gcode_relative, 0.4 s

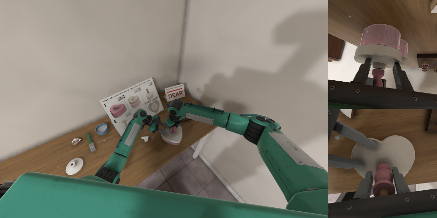R 562 -1 116, 0 1 -100, 68 -74 0, 41. L 569 51 81, -1 -79 -62, 100 -2 1, 46. Base. Camera 131 10 782, 67 8 -74, 12 -99 0

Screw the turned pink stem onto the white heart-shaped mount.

T1 G91 G1 X-0.3 Y-0.2 Z0.3 A0.4 B0.0 C4.7 S40.7
